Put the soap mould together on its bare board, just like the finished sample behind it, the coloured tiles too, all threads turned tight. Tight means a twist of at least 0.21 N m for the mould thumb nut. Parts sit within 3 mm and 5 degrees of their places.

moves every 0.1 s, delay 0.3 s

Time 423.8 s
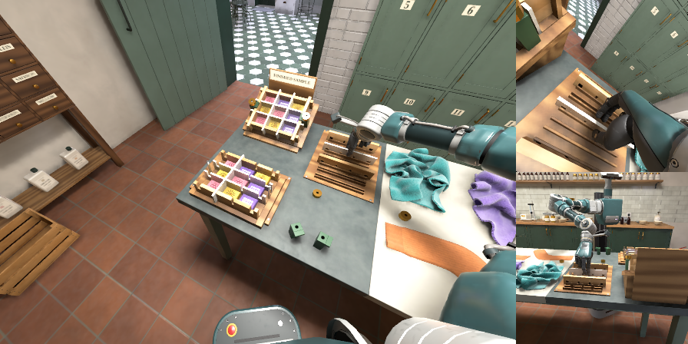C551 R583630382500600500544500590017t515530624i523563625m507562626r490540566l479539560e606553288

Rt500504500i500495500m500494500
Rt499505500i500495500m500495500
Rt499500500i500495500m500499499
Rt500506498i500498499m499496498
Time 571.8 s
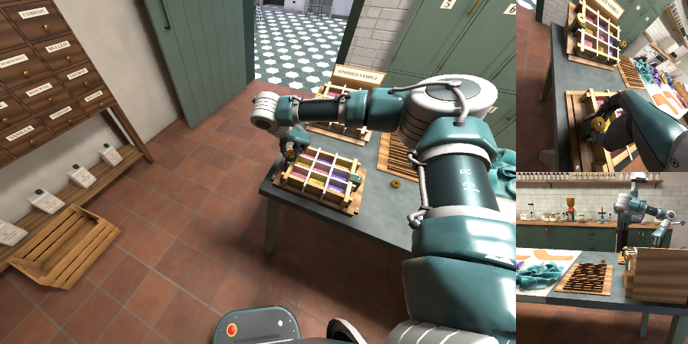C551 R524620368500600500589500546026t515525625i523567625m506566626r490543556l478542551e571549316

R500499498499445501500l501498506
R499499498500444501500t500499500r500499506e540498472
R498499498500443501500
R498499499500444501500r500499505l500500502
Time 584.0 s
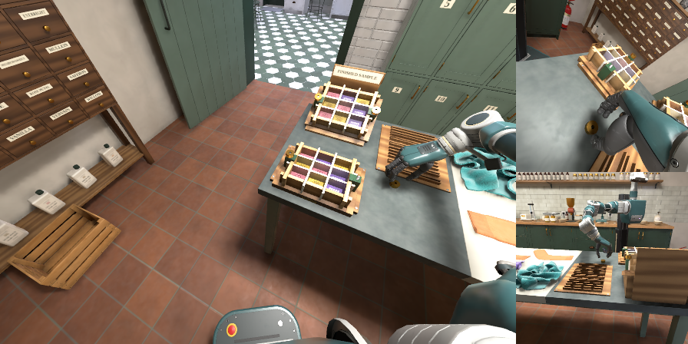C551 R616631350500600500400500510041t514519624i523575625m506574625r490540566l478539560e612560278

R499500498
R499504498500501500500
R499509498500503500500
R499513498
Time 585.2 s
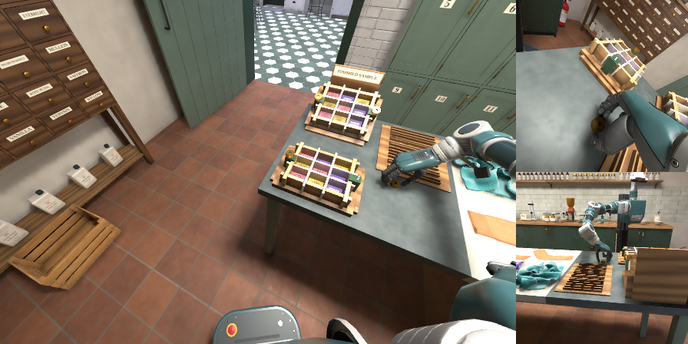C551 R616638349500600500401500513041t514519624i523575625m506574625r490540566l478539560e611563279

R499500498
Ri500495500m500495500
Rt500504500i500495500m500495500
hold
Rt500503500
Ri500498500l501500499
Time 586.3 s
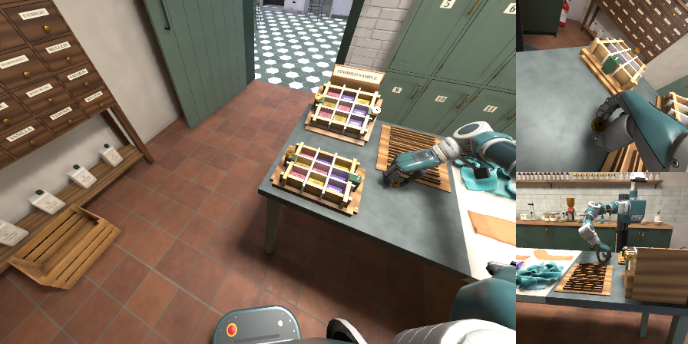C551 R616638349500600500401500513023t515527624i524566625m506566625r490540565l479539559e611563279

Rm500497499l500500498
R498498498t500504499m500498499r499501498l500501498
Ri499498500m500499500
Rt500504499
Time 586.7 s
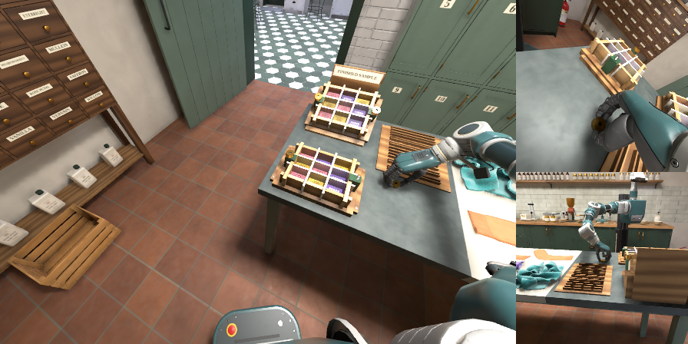C551 R616638349500600500401500513023t515527624i524565625m507565625r491540561l479539555e611563279

Rt500503500i499499500r500501501l500500501
Rt501502500r500500502
Rl501500502
Rl501499501
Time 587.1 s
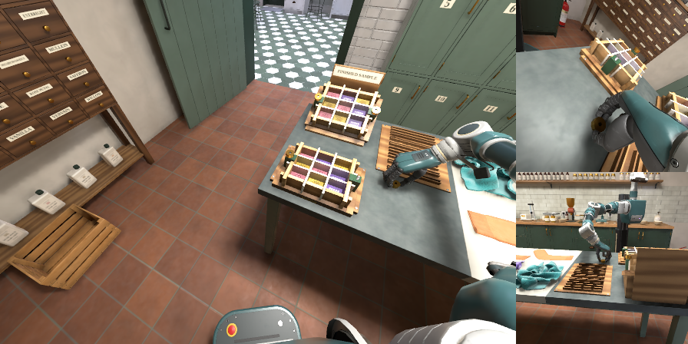C551 R616638349500600500401500513023t515527624i524565625m507565626r490541560l478540554e612563279

Rm500499500
Rl501498500
Rt500502500
hold
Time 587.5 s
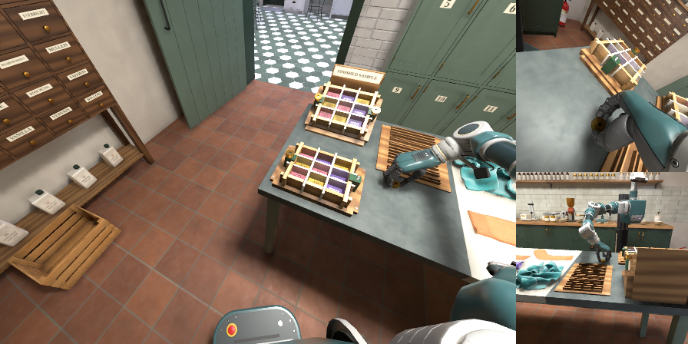C551 R616638349500600500401500513024t516526625i523566625m507565626r490541562l479539556e612563279

Rt499502499l501499501
hold
hold
hold
hold
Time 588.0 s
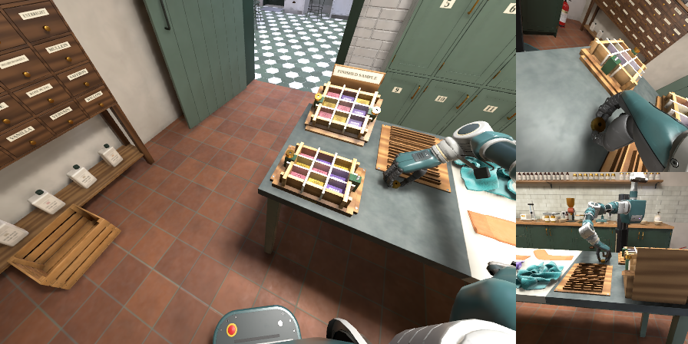C551 R616638349500600500401500513024t515526625i523565625m507565626r490541562l479538556e612563279

R496488498500499500500
R491477498500497500500
R478467496501493500500
R465465494501489500500
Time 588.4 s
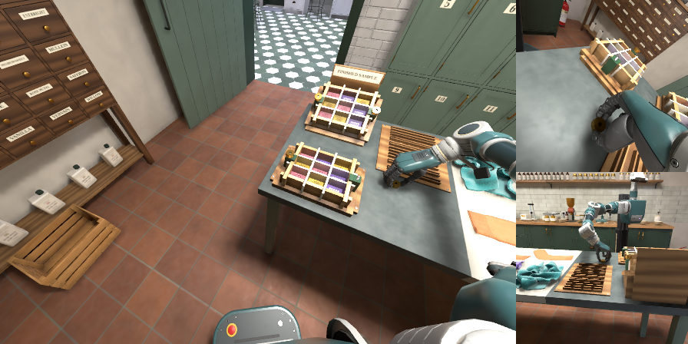C551 R615637349500600500401500512024t515526624i523565625m507565626r490541562l480537557e612562278

R456464492501486500500
R452466492500484500500
R450468492500483501500e499490500
R450470492500483501500e497489505
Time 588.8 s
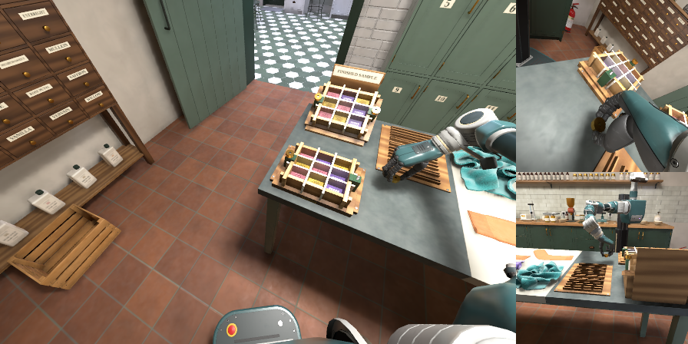C551 R606625348500600501400500502024t515526624i523565625m507565626r490541562l480537557e615558273

R452479492500484501500
R456489492500485500500
R467501494500489501500
R479508496500493501500
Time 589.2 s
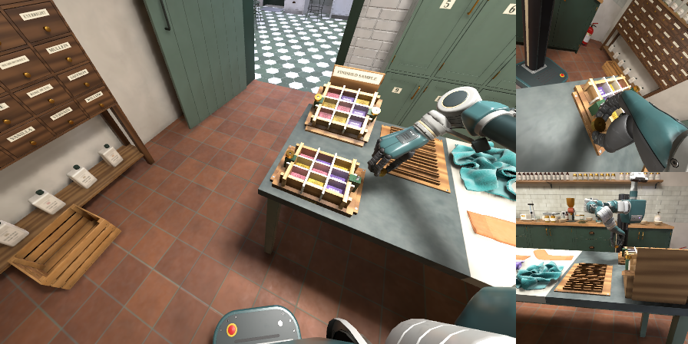C551 R587613345500600502402500478024t515526624i523565625m507565626r490541562l480537557e614554273

R491508497
R496504498
hold
hold
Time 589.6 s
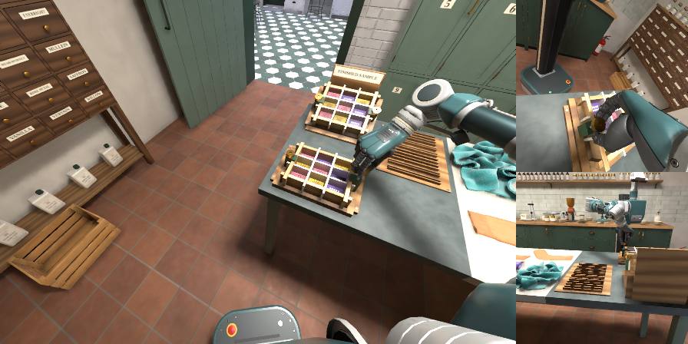C551 R575614343499600501406500465024t515526624i523565625m507565626r490541562l480537557e613554276

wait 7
R500500499
hold
hold
hold
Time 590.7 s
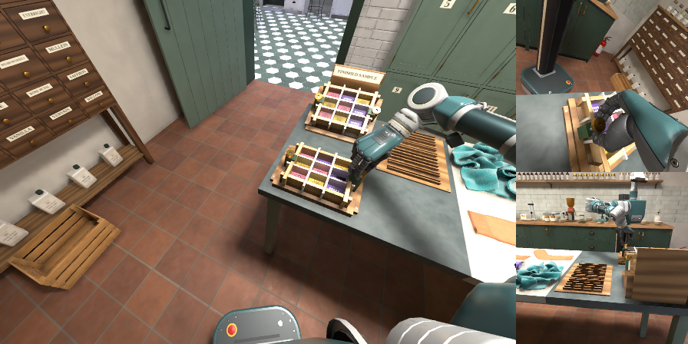C551 R575615343499600501406500465024t515526624i523565625m507565626r490541562l480537557e613555276

R500500500501500501500
R501501501
R501503500
R499505499
R499506498500499500500
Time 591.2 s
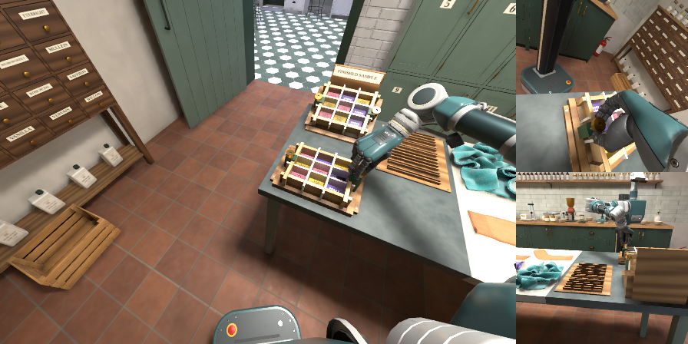C551 R575615343498600502406499465024t515526624i523565625m507565626r490541562l480537557e613555276

R499506499
R499505499
R499504499
R499502499l501499501
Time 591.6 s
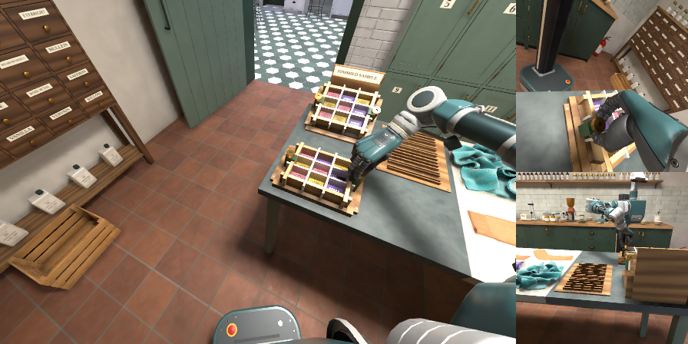C551 R575618343498600502407499464024t515526624i523565625m507565626r490541562l480537557e613556277

hold
hold
R499500499500510500500t501505499i500497499m499496498r500499504l499503502
R499500499500521500500t501511498i500494499m499493498r500500501l499502501
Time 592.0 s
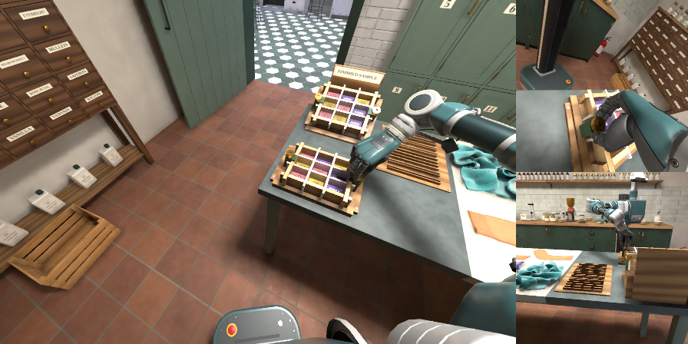C551 R575619344498600502407499464024t515526624i523566625m507565626r490541562l480537557e613556277

R499500498500534500500t502517496i499491498m499491497r500501498l500501499
R499500498501542499500m500493497r500500497l501500497
R498500498501547499500t503517495i498491497m500492497r500500497
R498501498501548499500r500500497l501501497
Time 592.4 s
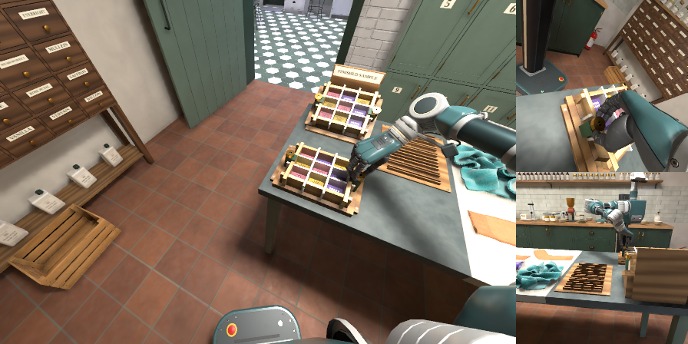C551 R575619344499600502400499497020t514528624i524564625m506562625r490541562l479538558e616557270

R498501498500547500500
R498501498500545500500i499492498r500501497l500500498
R498501498500543499500t505517496r500501497l500501498
R497501498500541499500
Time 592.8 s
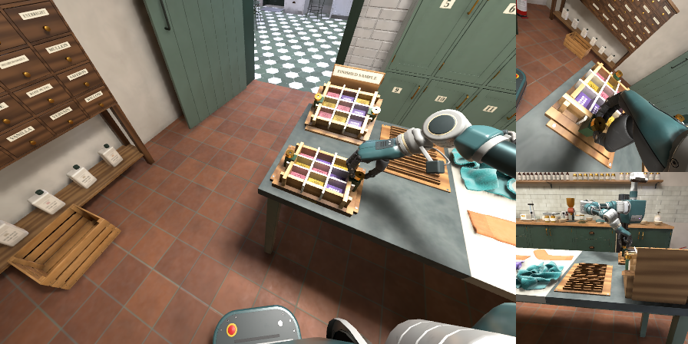C551 R575619344501600503419499559020t513528624i523564625m506562625r490541559l479539554e620559255

R497501499500540499500
R497501499500540499500m500493497r499501499l500501499
R497501499501541499500
R497501499501544499500
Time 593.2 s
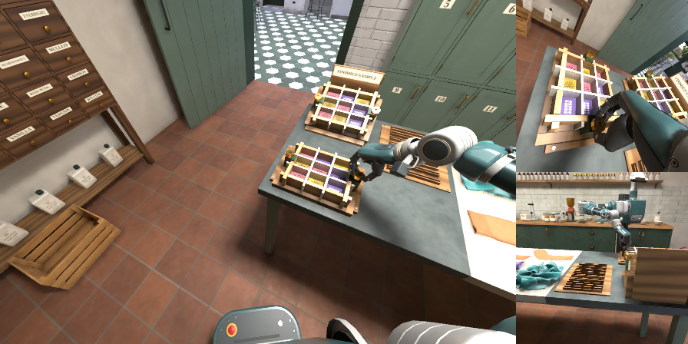C551 R575619344502600502457499590020t513527624i524563625m506562625r490542557l479540552e621559248

R498501500501546499500
R498500500500548499500r500501499l500501499
R498500501500548498500
R498500501500549498500
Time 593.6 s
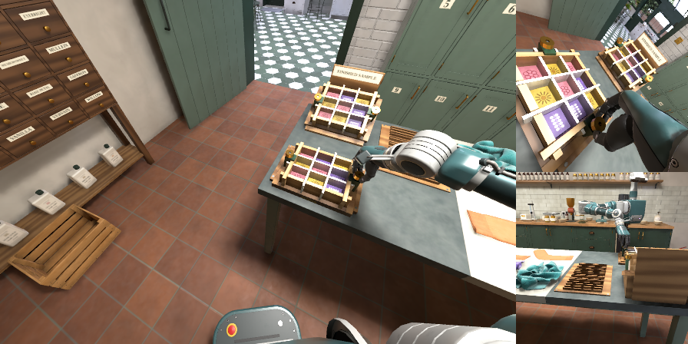C551 R575619344502600501523498597020t513527624i524563625m506562625r490542556l478541552e621559253

R498500501500549498500t506518495m500493498
R498500501500548498500
R498500502500548498500
R499499502500548499500
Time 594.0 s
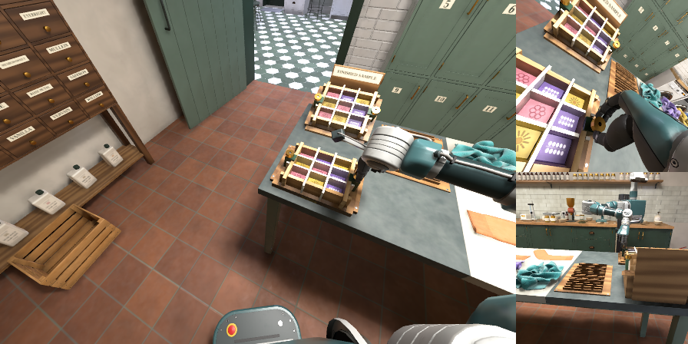C551 R575619344502600499579499562020t513527624i524563625m506562625r490543556l478542551e616559270

R499499502500546499500
R499499502500535499500t508518495
R498499501500521499500
R499499501500510499500
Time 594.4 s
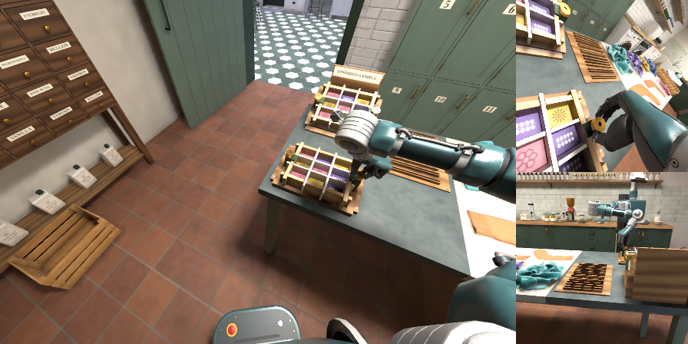C551 R575619344501600498600499509020t513528624i524564625m506562626r490543556l478542551e608561285

hold
hold
R499499501500498500500t505513497i499493498m500494498e500491501
R499499501500496500500t502504499i500498499m500498499e501490499
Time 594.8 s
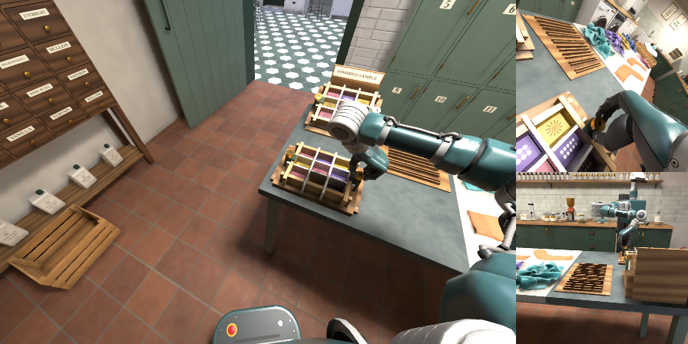C551 R575619344501600497599498489020t514528624i524564625m506562626r490543556l478542551e606562289

R499499501500494500500t500499500i500501500m500501500e502491498
R499499501500490500500t500499500i500501500
R499499500501482501500t500498500i500502500m500502500
R499499499500473501500t500498500i500502500m500502500
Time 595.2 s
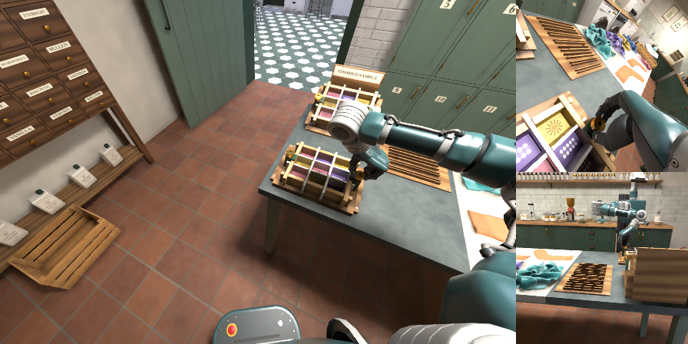C551 R575620344501600497600499495023t513526624i524565625m506564626r490543556l478542551e606559289

R499498498500462502500t501495500i500506500m500507500r500499501l500499501
R498498498500452502500t501494500i500507500m500510499r500499502
R499499497500447502500t501496500m500509499r500498506l501498505
R499499497500446502500m500503499r500499504l501499504
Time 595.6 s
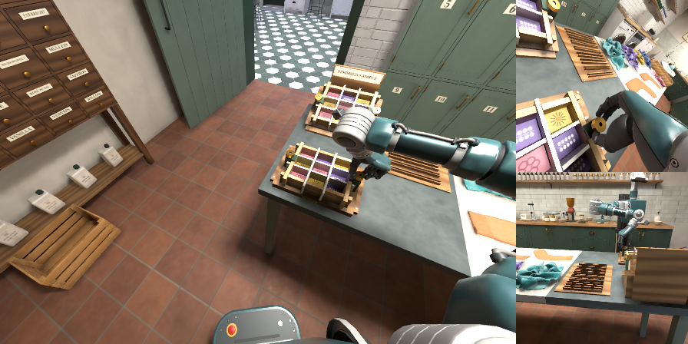C551 R575619344500600498593500537031t514523624i524569626m506569626r490543556l478541551e611559281

R499499498500446502500r500498507l501498504
R499499498501446502500m500498500r500499505l501499503
R499499498501449502500r500499505
R500498499501452502500r500500502
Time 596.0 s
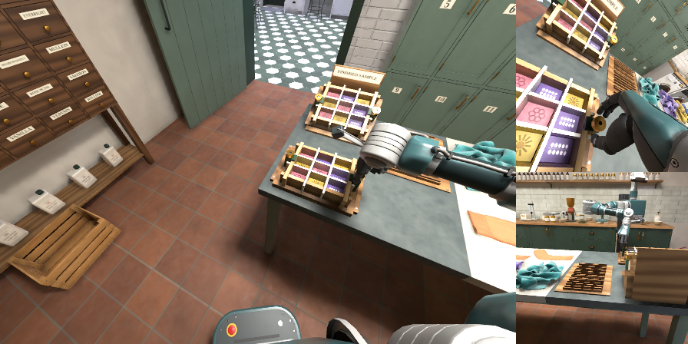C551 R575619343501600498543502590039t514520624i524574625m506574625r490540562l478539556e619559262

R500499500500455502500r500500501l500500501
R500499500500458502500l500500501
R499499500501460502500l500500501
R499499499501460502500l500501501
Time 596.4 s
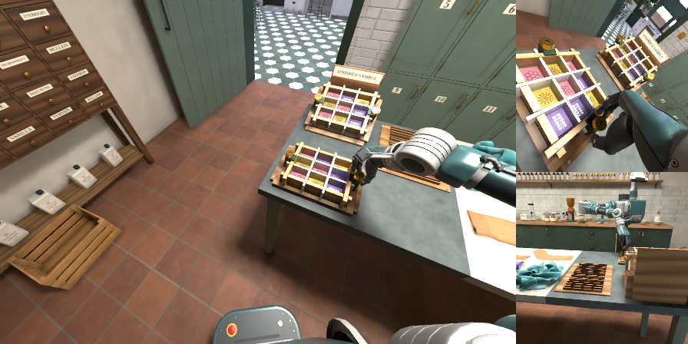C551 R575619343501600498485502599038t514520624i524574625m506573625r490540566l479538558e621559250

R499499499501458502500
R499499499500456501500
R499499499500453501500
R499499499500449501500
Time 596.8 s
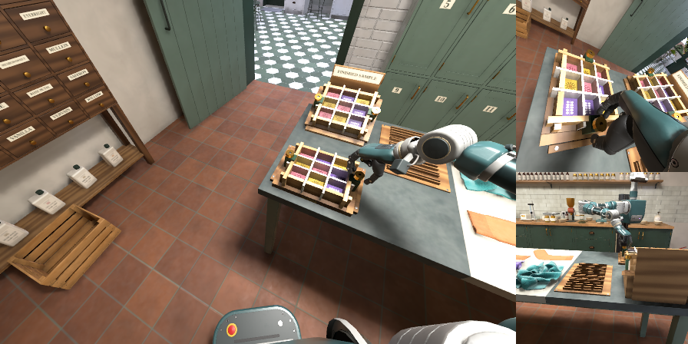C551 R575619343500600500435501576038t514520624i524574625m506573625r490540566l478539559e621559251

R499499500500447501500
R499499500500446501500
R499499499500446501500
R499499499500445500500
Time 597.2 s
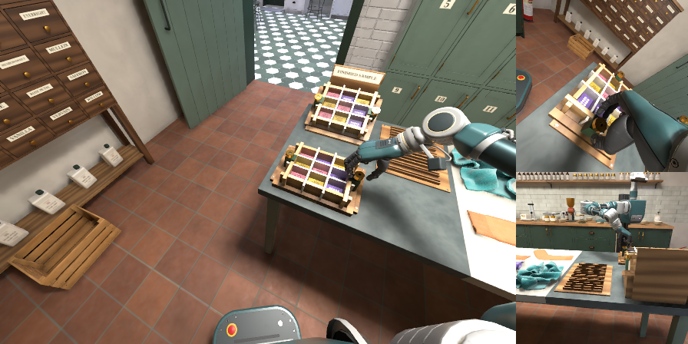C551 R575619343500600500402500518038t514520624i524574625m506573625r490540566l478539559e618560264

R499500499499445500500
R499500499499445500500
R500500499499446499500
R500499499500449499500
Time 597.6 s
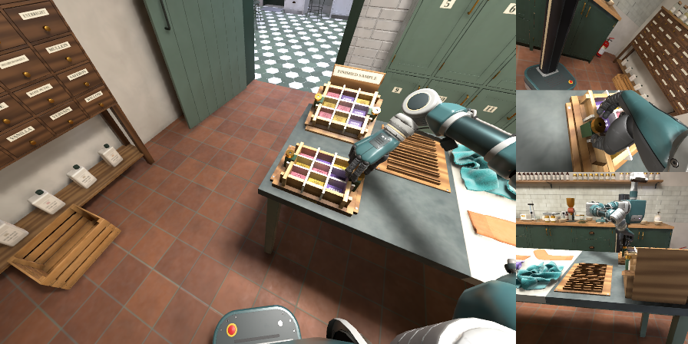C551 R575619343499600500422499438038t514520624i524574625m506573625r490540566l478539559e610562281

R500499499500459499500
R500500498500471499500
R500500498500484498500
R500500499500492499500
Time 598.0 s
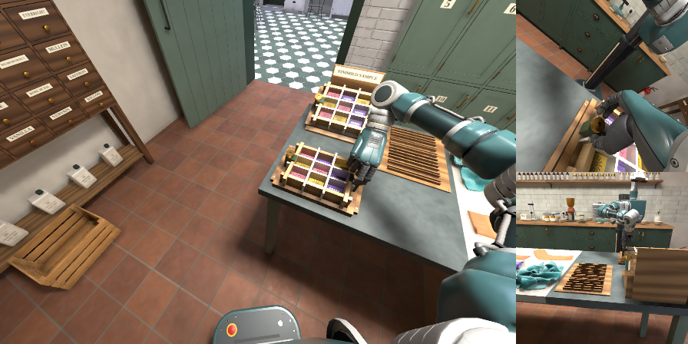C551 R575619343499600500470500405038t514520624i524574625m506573625r490540566l478539559e603563292

hold
hold
R499499499500500499500e498479505
hold
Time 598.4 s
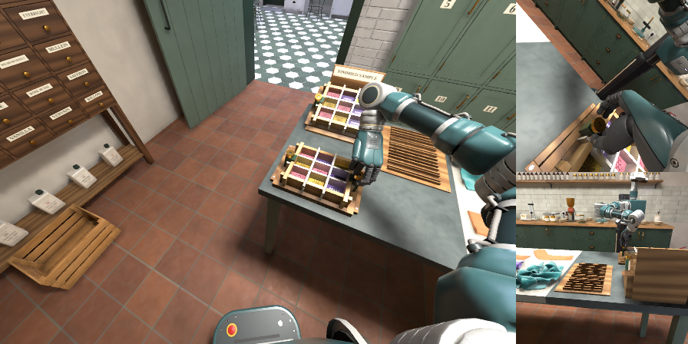C551 R575619343499600500485500401038t514520624i524574625m506573625r490540566l478539559e602563293

hold
hold
hold
hold
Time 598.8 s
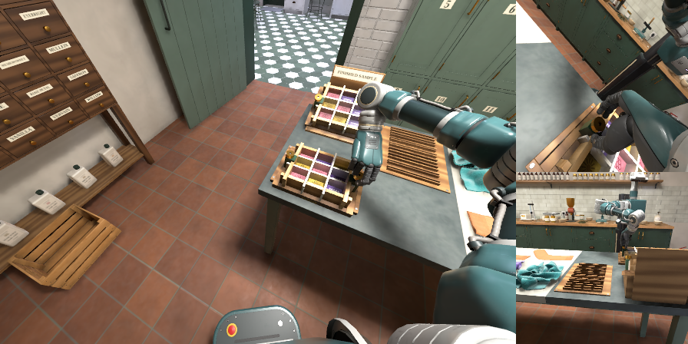C551 R575620343500600500485500401038t514520624i524574625m506573625r490540566l478539559e602558294

Rt501504500i500496500m500497500
Rt501505500i500495500m500495500
Ri500495500
Rt500504500i500494500m500495500
Rt500504500i500495500m500495500
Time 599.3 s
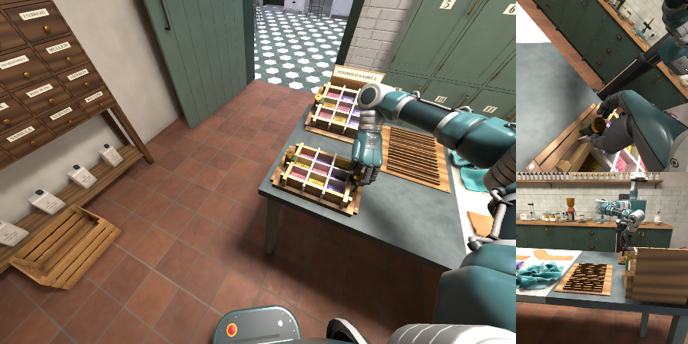C551 R575620343500600500485500401033t515523624i524571626m506571625r490540566l478539559e601558294

Ri500494500
Rt500499500i500494500m500495500
Rt500502500i500498500m500499500
Rt501509498i499496499m500497499r500500499l501500499
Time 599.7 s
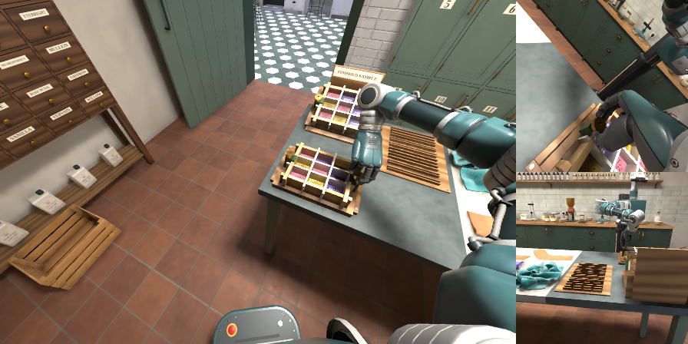C551 R575620343500600500485500401024t515526624i524565626m506565625r490540566l478539559e601558294

Rt501517496i498494498m500495498r500500497l501500497
R499499499500503500500t502519495i498492497m500493497
R499499499500511500500t502519495i499490497m500491497r500500497
R499499498500522500500r500500497l501500498
R499500498501535499500l501500498
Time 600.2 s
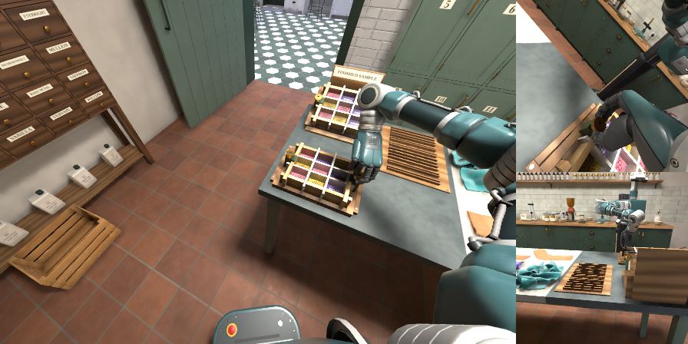C551 R575620343500600500485500401022t515527624i524564626m506564625r490540564l479539558e602558294

R499500498501544499500r500500497l500500498
R499500498500548500500r500500497l500500498
R499500498500549500500
R499500498500549500500i498491497m499492497r500501497l500501498
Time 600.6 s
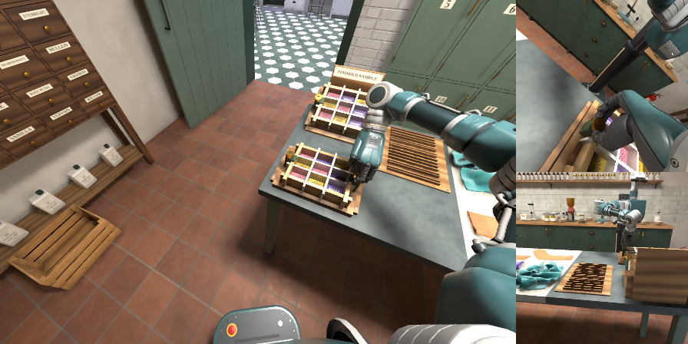C551 R575620343501600500444501417021t514527624i525563626m507564625r490540561l479539555e606560289

R499500498501549499500
R499501498501548499500
R499501498501548499500
R499501498500549500500t504519495r500501499l500501499
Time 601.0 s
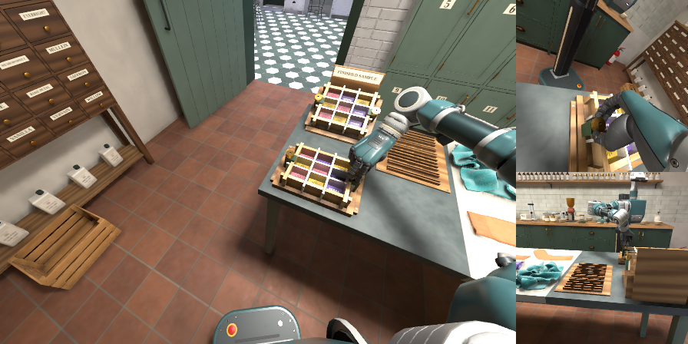C551 R575620343500600500407500463021t514527624i524563626m507564625r490540558l479540553e614561275

R499501498500549500500
R499501497501549499500
R498502497501548499500t505519495r499502499
R498502497500545499500e504501474
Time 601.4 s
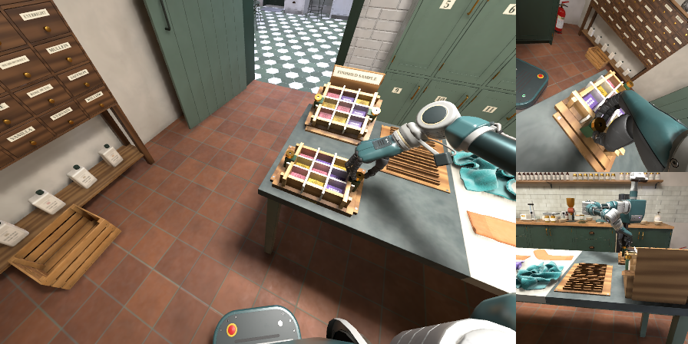C551 R575620344500600499404500530021t514527624i524563625m506564625r490541557l478541552e619560260

R499502497500542499500
R499502497500541499500
R498502497500541499500
R498502497500542498500
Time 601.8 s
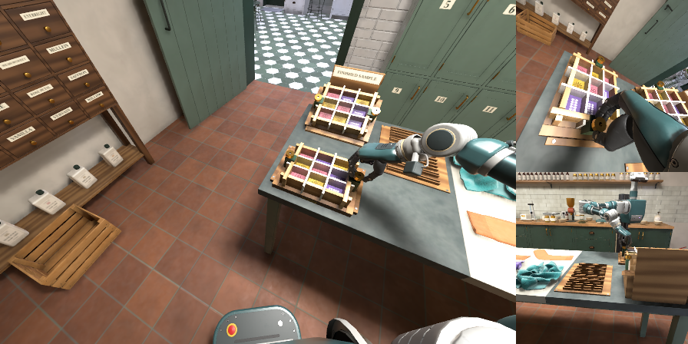C551 R575619344500600500441500581021t514527624i524563625m506564625r490543556l478541551e621559249

R498502498500544498500
R498501498500546498500
R498501498500547499500
R499501498500548499500
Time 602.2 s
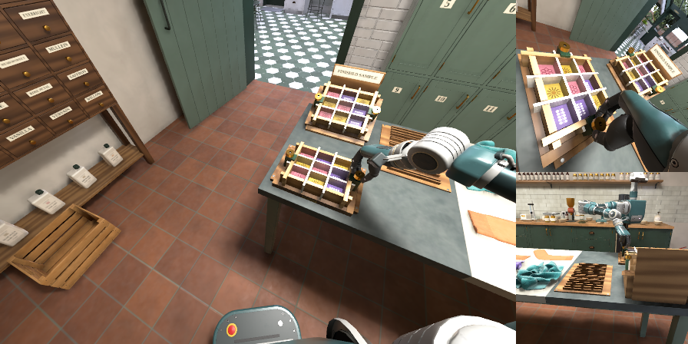C551 R575619344500600500503500600021t515528624i524564626m506565625r490543556l478541551e621559250

R499501498500549498500
R498500499499549498500
R498500499499549498500
R499500499499549498500e480489546
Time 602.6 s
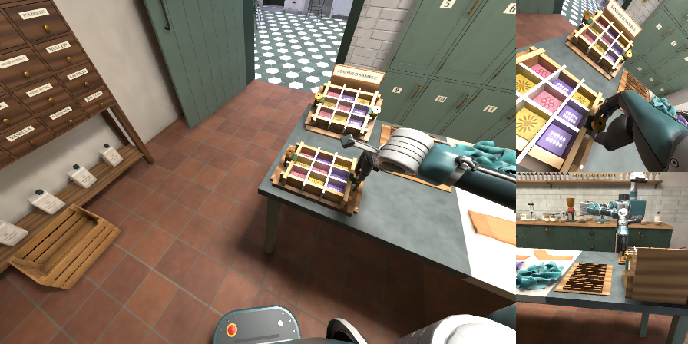C551 R575619343499600501564500577021t516528624i524564626m506564625r490543556l478541551e618561264

R499500499500549498500e478477544
R499499499500543498500
R499499499500530499500
R499499499499517500500
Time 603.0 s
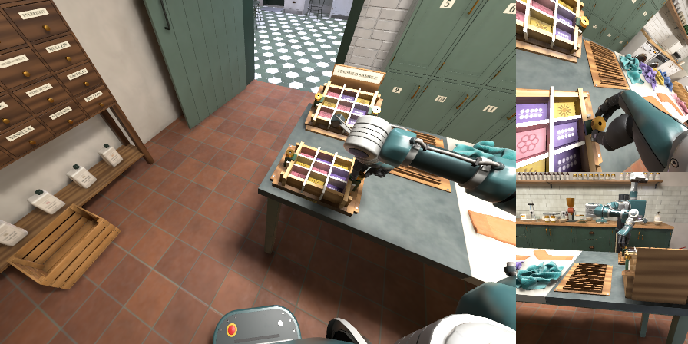C551 R575619343499600500596501528021t516528625i524564626m506564625r490543556l478541551e610559282

hold
R499499499500502499500
hold
hold
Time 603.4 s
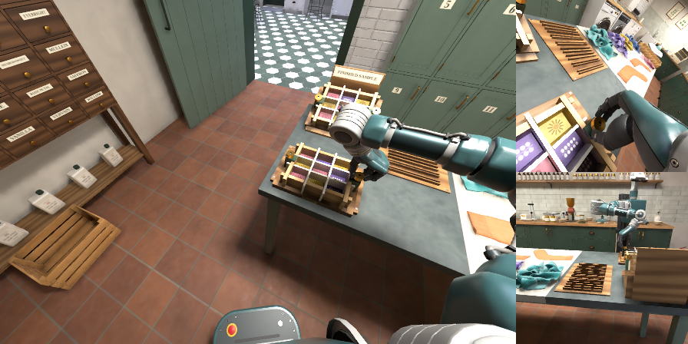C551 R575620343499600500599501490021t516528625i524564626m506564625r490543556l478541551e607559287

R499499499500499500500t501515496i498490497m500493497
R499499499500497500500t500506499i499496499m500497499
R499499499500494500500t500499500i500501500m500501500
R499499499500490500500t500499500
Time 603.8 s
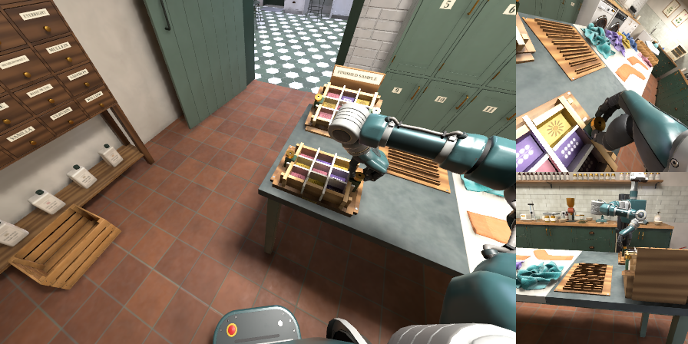C551 R575620343500600500599500490021t516528625i524564626m506564625r490543556l478541551e607559287

R499499499500482500500t500499500i500502500m500502500
R499499499500473500500t500498500i500502500m500502500
R499500499500460501500t500496500i500505500m500505500
R499500499499449501500t499494500i500507500m500509500r500499502l500499504
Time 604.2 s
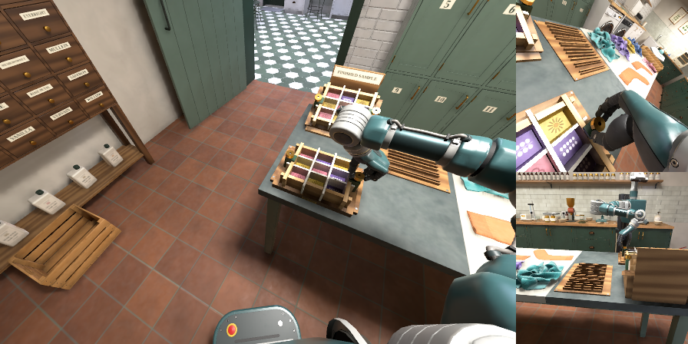C551 R575620343500600500600500509025t516526625i524567626m506566626r490543556l478541551e608559285

R500500498500443501500m500508499r500498506l500499503
R499499498500441501500i499503500m500504500r500498505l501498506
R499499498500442501500r500498504l501499504
R499499499500445501500m500499500r500498503l500500503
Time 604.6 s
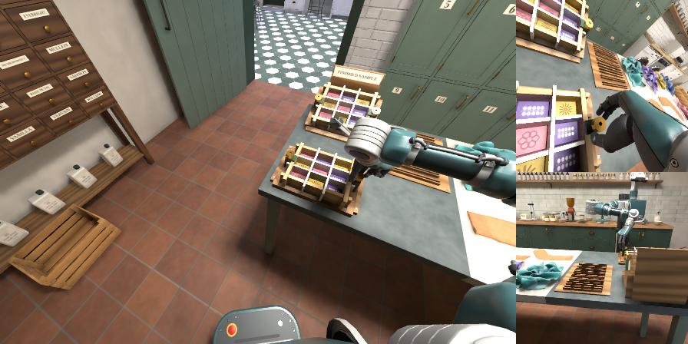C551 R575620343500600499577500564037t516521625i524573626m506574625r490542558l478541554e616559270

R499500499500450502500t499500500m500499500r500499503l500500502
R499500499500454502500e504503472
R500499499501457502500r500500502l501500501
R500499499501458502500l501500501
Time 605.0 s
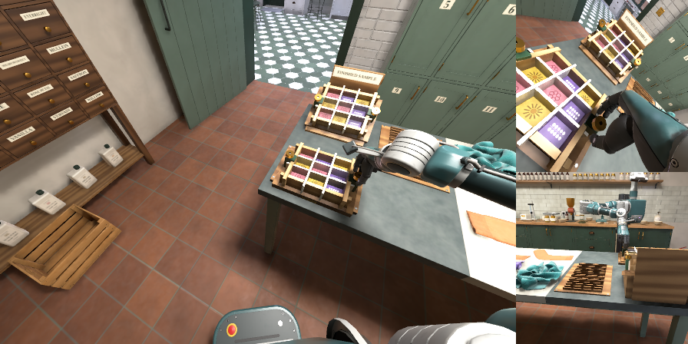C551 R575620343501600499510501599039t515520625i523574626m506574625r490539563l478540558e621559253

R500498499500459502500r500501502
R499499500500459502500
R499499500500457501500
R499499500501455501500
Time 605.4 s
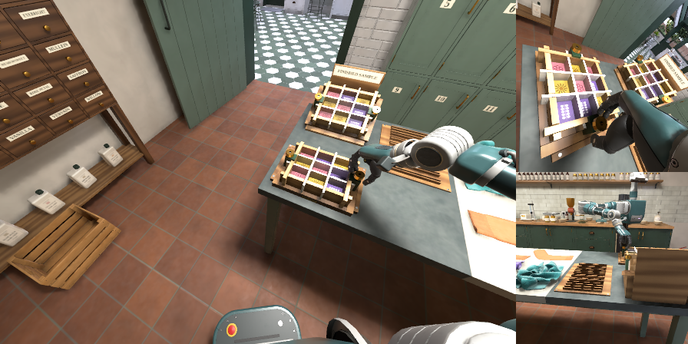C551 R575619343501600499453501588039t515520625i523574626m506574625r490539565l479540559e621559249

R499499499500451501500
R499499499500446501500
R499499500500442501500
R499499500500441501500
